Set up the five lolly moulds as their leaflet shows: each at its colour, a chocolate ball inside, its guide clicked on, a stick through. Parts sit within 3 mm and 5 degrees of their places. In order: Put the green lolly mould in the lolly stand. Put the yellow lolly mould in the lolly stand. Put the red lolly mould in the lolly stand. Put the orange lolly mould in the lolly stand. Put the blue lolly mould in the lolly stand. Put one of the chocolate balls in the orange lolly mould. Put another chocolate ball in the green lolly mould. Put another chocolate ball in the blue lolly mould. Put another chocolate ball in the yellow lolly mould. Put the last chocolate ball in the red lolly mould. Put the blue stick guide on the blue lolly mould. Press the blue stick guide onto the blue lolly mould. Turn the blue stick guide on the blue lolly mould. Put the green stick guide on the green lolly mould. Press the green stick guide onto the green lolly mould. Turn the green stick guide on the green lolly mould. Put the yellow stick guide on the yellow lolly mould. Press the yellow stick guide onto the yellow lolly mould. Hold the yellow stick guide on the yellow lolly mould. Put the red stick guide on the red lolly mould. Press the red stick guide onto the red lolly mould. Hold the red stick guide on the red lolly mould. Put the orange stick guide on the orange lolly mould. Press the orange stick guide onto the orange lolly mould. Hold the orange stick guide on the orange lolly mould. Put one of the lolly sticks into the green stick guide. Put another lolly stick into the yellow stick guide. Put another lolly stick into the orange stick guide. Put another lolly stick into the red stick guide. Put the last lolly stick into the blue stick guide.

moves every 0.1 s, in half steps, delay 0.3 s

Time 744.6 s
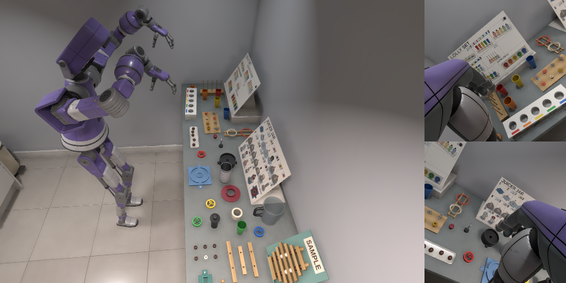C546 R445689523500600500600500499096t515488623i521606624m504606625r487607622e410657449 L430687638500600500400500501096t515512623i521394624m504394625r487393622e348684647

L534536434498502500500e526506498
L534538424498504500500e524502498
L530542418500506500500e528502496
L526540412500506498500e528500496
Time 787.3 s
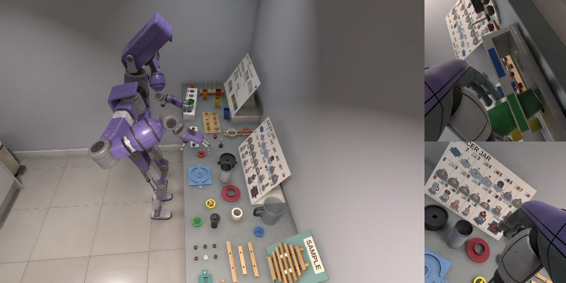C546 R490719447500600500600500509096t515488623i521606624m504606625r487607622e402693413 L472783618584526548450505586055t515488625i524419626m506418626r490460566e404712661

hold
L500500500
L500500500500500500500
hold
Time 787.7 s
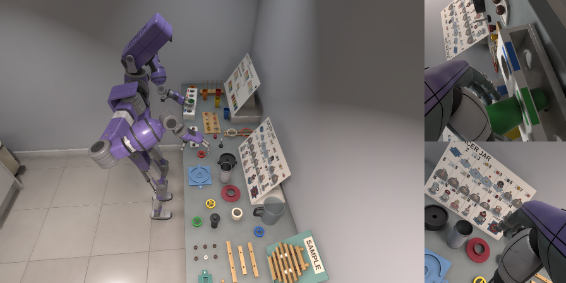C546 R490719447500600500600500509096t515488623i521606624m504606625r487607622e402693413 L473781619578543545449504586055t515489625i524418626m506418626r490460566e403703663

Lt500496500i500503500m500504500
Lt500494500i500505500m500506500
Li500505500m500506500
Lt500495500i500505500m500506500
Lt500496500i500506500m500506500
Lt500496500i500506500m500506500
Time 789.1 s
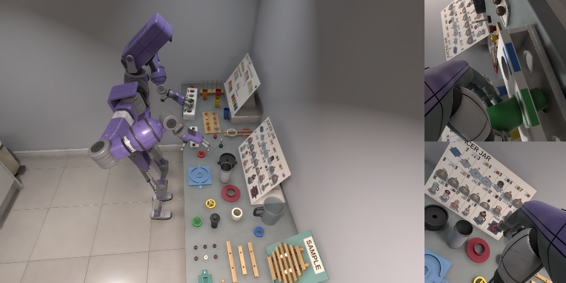C546 R490719447500600500600500509096t515488623i521606624m504606625r487607622e402693413 L473781619578544544449504586037t515481625i524429626m506428626r490460565e403703663

L496498496514500485500r500500497
L495502493516500482500
L495502493516500480500m499509498r500499497
L495502493516500480500
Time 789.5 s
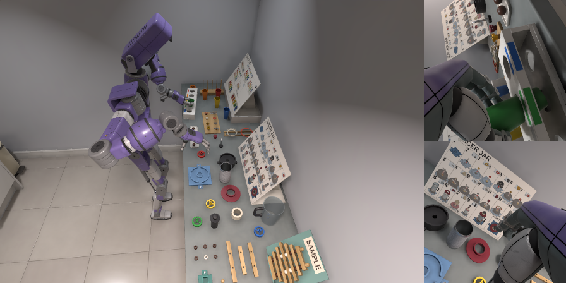C546 R490719447500600500600500509096t515488623i521606624m504606625r487607622e402693413 L473780618579541545449504586036t515481624i524429625m507428625r490460561e403703663

L495504493516500484500
L498502496509500489500r500499499
hold
hold
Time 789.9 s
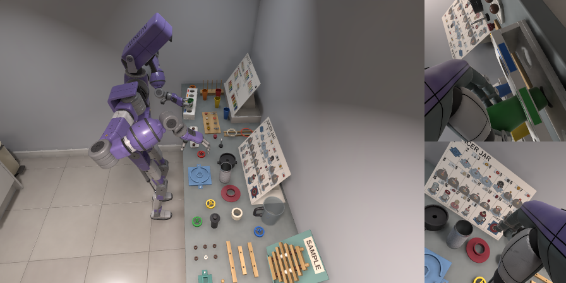C546 R490719447500600500600500509096t515488623i521606624m504606625r487607622e402693413 L472780617584525549449501586036t516481624i523430625m506429626r490459557e404709661

Lt500484497r500499499
hold
L500500500504500500500
L500500500510500501500
L498502498510500501500
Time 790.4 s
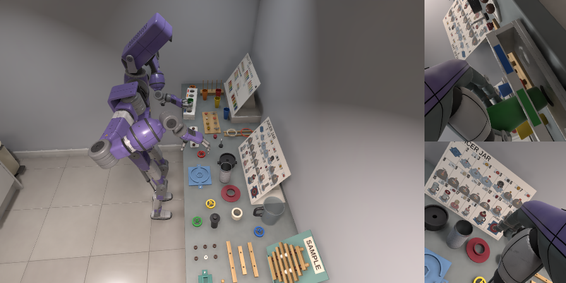C546 R490719447500600500600500509096t515488623i521606624m504606625r487607622e402693413 L472780617585519550449500586036t515481624i523429625m506429626r490458556e404712661

L498504498508500501500
L500506498
L500508500
L500508500
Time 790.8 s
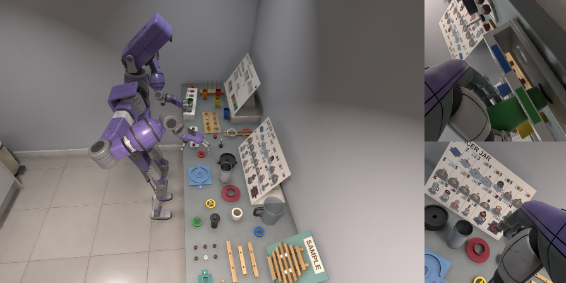C546 R490719447500600500600500509096t515488623i521606624m504606625r487607622e402693413 L471780617585517551449496586036t515481624i523430625m506429626r490457556e404712661

L500508500
L500506500
L500506500
hold
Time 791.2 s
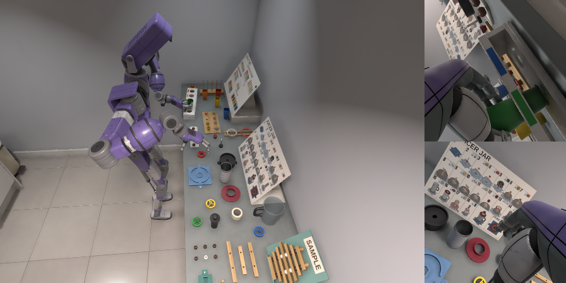C546 R490719447500600500600500509096t515488623i521606624m504606625r487607622e402693413 L471781617585516551449494586036t515481624i523430625m506429626r490457556e405714660

hold
hold
Lt500492499i500504500m500504499
Lt501500500i500501500m500501500
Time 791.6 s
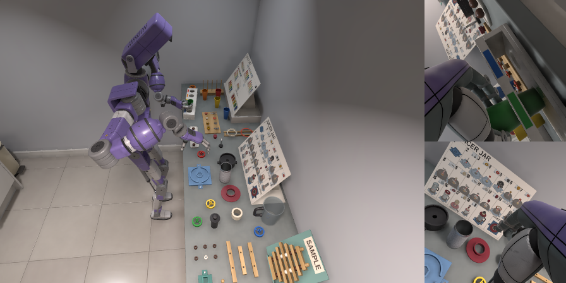C546 R490719447500600500600500509096t515488623i521606624m504606625r487607622e402693413 L471783617585516551449494586036t515481624i523430625m506429626r490457556e405715660

Lt500501500i500499500m500499500
Lt500501500i500498500m500498500
Lt500501500i500497500m500497500
Lt500502500i500497500m500497500
Lt500507500i500491500m500492500r500501504
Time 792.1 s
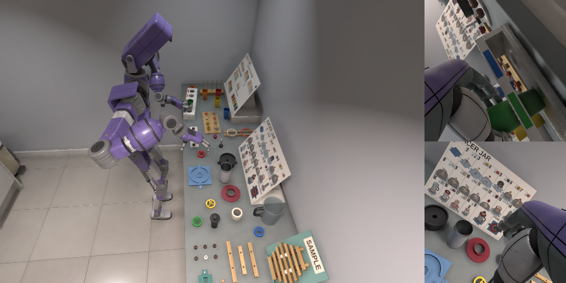C546 R490719447500600500600500509096t515488623i521606624m504606625r487607622e402693413 L471782617585516551449494586040t515483625i524428626m506427626r490457556e405715660

Lt500507500i500490500m500491500r500502506
Lr500502507
Lr500501505
Lr500500504
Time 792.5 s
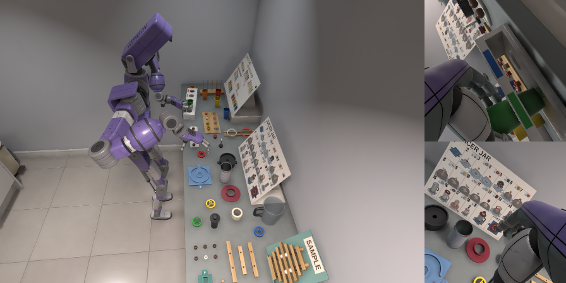C546 R490719447500600500600500509096t515488623i521606624m504606625r487607622e402693413 L471783617585516551449494586051t515487625i524421626m506421626r490458558e405715660

hold
hold
hold
hold
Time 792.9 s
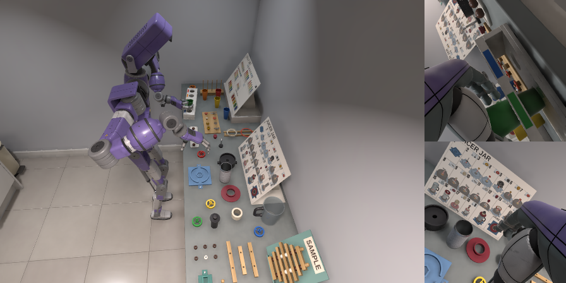C546 R490719447500600500600500509096t515488623i521606624m504606625r487607622e402693413 L471782617585516551449494586059t515490625i524416626m506416626r490460565e405715660

hold
L500498500
hold
L500486500
L500466500
L502448502496498504500
L506440503489494509500
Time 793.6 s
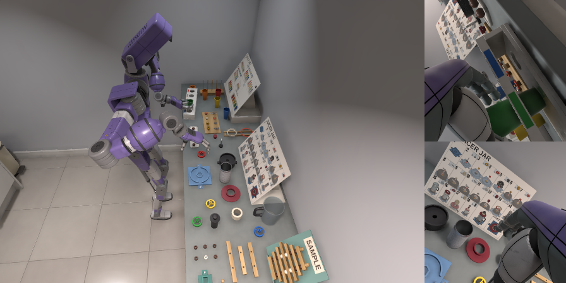C546 R490719447500600500600500509096t515488623i521606624m504606625r487607622e402693413 L471782617585516551449494586059t515491625i524416626m506416626r490459565e405714660

L518446506481488512500
L531462509474486515500
L541478514472484519500
L547490517472484521500
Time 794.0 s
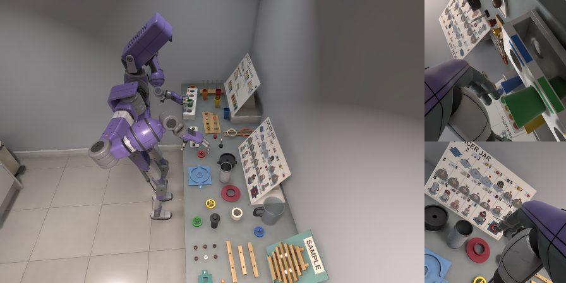C546 R490719447500600500600500509096t515488623i521606624m504606625r487607622e402693413 L472772617582522553447496585059t515491625i524416626m506416626r490459565e403706662

L550498519472484519500
L550502519472484519500
L550504519470482519500
L552502519470482519500
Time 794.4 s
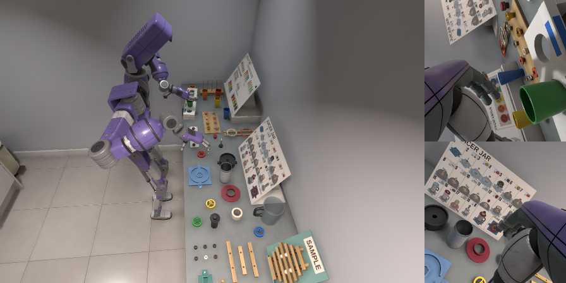C546 R490719447500600500600500509096t515488623i521606624m504606625r487607622e402693413 L480769620571543555437504578059t515491625i524416626m506416626r490459565e403699663

L551500517472484519500
L551496517472484521500
L551494517470484521500
L551490515470482519500
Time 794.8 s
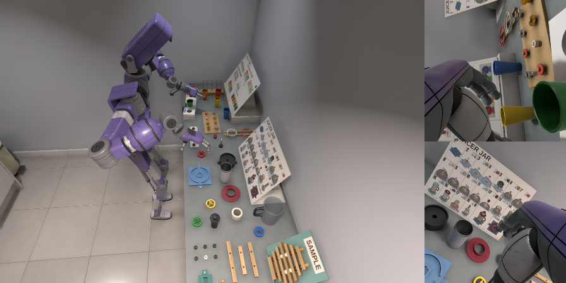C546 R490719447500600500600500509096t515488623i521606624m504606625r487607622e402693413 L490770624558563552427510568059t515491625i524416626m506416626r490459565e405699664

L553488515470482519500
L551486515470484521500
L553486513470484521500
L551488513472482519500e539506496
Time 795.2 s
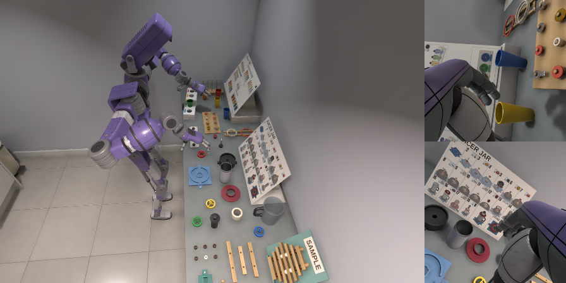C546 R490719447500600500600500509096t515488623i521606624m504606625r487607622e402693413 L500769627542580543419512557059t515491625i524416626m506416626r490459565e408699663

L551490513472482519500
L553492515470484519500
L553498513470484521500
L551504513470482521500
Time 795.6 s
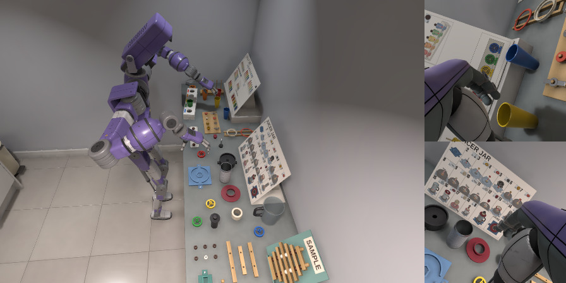C546 R490719447500600500600500509096t515488623i521606624m504606625r487607622e402693413 L511767629525592530411510544059t515491625i524416626m506416626r490459565e415701663

L541514510472482519500
L529526509472484517500
L516526506479488512500
hold
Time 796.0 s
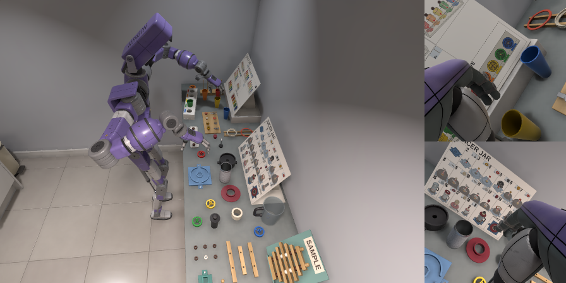C546 R490719447500600500600500509096t515488623i521606624m504606625r487607622e402693413 L521767631508599511405504532059t515491625i524416626m506416626r490459565e425703660

L500504500
L500500500500500500500
hold
L500500500
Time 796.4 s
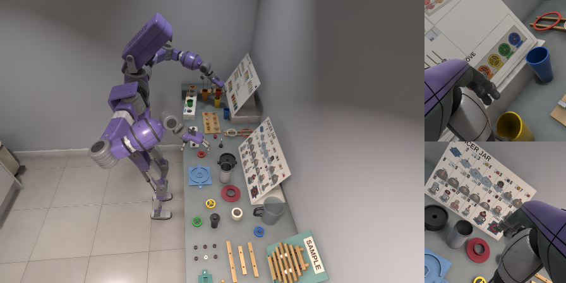C546 R490719447500600500600500509096t515488623i521606624m504606625r487607622e402693413 L523771632501600500403501525059t515491625i524416626m506416626r490459565e430706658

L500514500
L500540502
L500554502
L502552502
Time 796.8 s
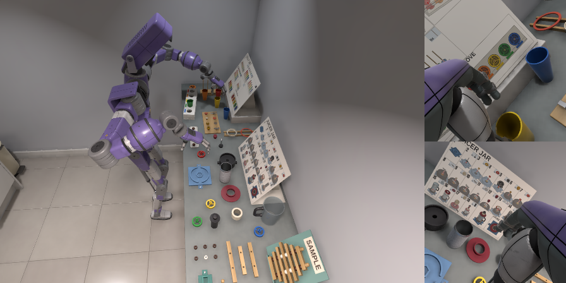C546 R490719447500600500600500509096t515488623i521606624m504606625r487607622e402693413 L523771632500600500403501525059t515491625i524416626m506416626r490459565e430706658

L502538502
L500528500
L500514500
L500506500
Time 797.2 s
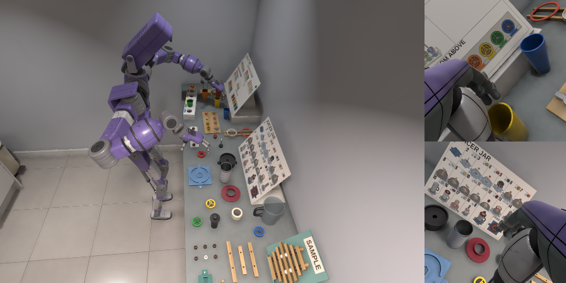C546 R490719447500600500600500509096t515488623i521606624m504606625r487607622e402693413 L524781632500600500403500525059t515491625i524416626m506416626r490459565e431710657

hold
hold
hold
Lt500496500i500504500m500506500
hold
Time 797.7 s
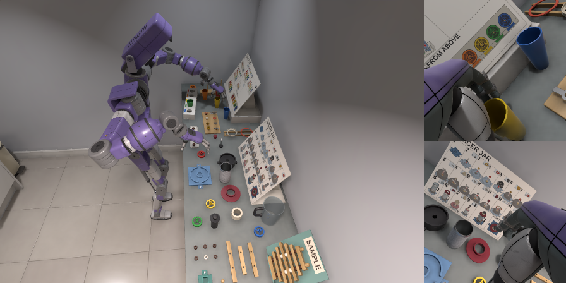C546 R490719447500600500600500509096t515488623i521606624m504606625r487607622e402693413 L523784632500600500403500525059t515491625i524416626m506416626r490459565e432711656

Lt500495500i500505500m500506499
Lt500496500i500505500m500506499
Lt500496500i500505500m500506500
Lt500496500i500506500m500505500
Lt500496500i500506500m500505500
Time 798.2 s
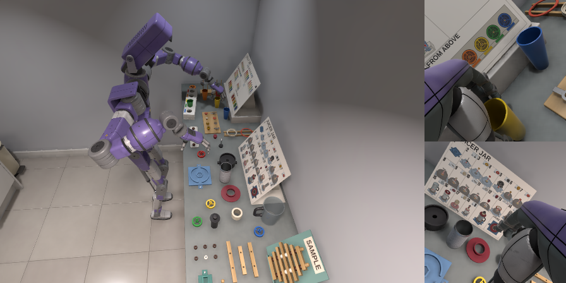C546 R490719447500600500600500509096t515488623i521606624m504606625r487607622e402693413 L523784632500600500403500525049t515486625i524421626m506423625r490459565e432711656

Lt500495500i500506500m500505500
Lt499500500i500506500m500501500
Lt500499500i500502500m500501500
Lt500492499i500503499m500504499
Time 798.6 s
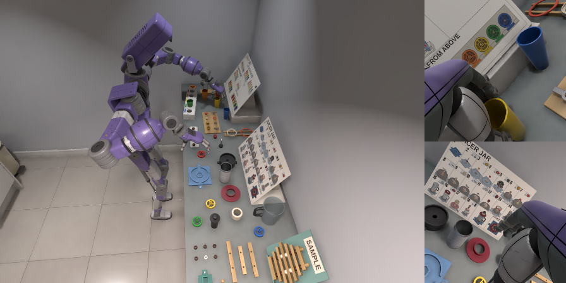C546 R490719447500600500600500509096t515488623i521606624m504606625r487607622e402693413 L523784632500600500403500525038t516482625i524429626m506429626r490459565e432711656

Lt501486498i499504499m500506498r500500497
hold
Li499506499m500507498r500500497
L500496500r500500497
L500490500
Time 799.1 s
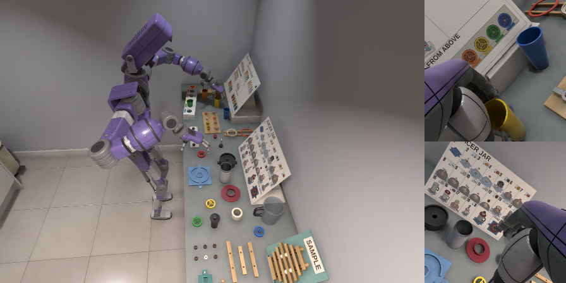C546 R490719447500600500600500509096t515488623i521606624m504606625r487607622e402693413 L523784632500600500403500525036t515481625i524431626m506430626r490459565e432711656

L500482500r500500497
L500474500
L500476500m500506498r500499497
L500486500
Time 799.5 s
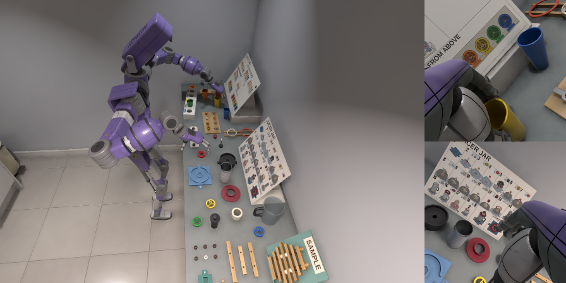C546 R490719447500600500600500509096t515488623i521606624m504606625r487607622e402693413 L523783632500600500403500525035t515481625i524431626m506430626r490459561e432711656

hold
Lr500499499
hold
L498486500
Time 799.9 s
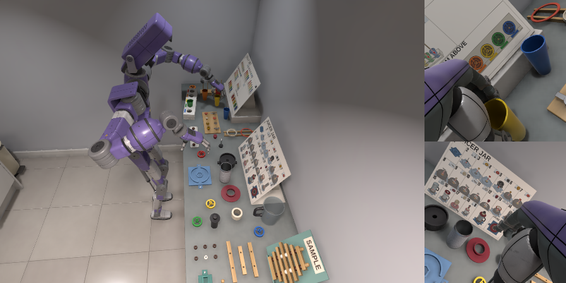C546 R490719447500600500600500509096t515488623i521606624m504606625r487607622e402693413 L523779632500600500403501525035t515481625i524431626m506430626r490458557e431709657

L494462499
L478444502
L449438503
L423450504500500502500
L403472504t501487497r500499499
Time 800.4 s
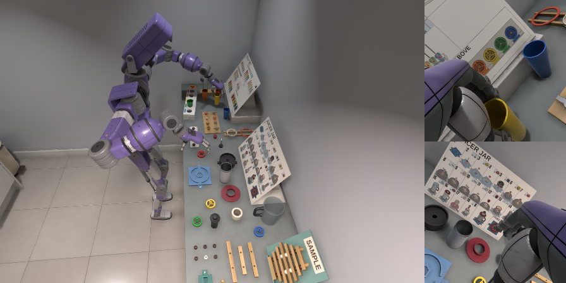C546 R490719447500600500600500509096t515488623i521606624m504606625r487607622e402693413 L523774632501600500403501525035t515481625i524431626m506430626r490457556e430708658

L395492501t501485497i499507498m500507498
L394498497t501484497i499508498m500508498
L394494497t501483497m500508497
L396486497
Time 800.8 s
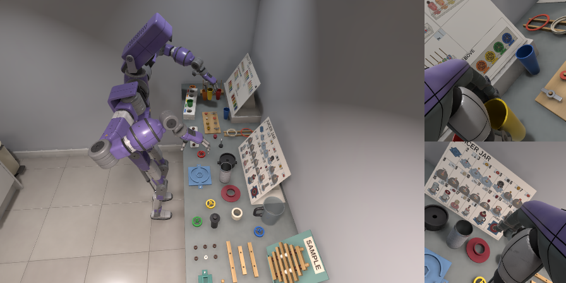C546 R490719447500600500600500509096t515488623i521606624m504606625r487607622e402693413 L507766633500600500403500525035t515481625i524431626m506430626r490457556e417700663

L405484500e418442492
L417490502
L439504502
L462518502
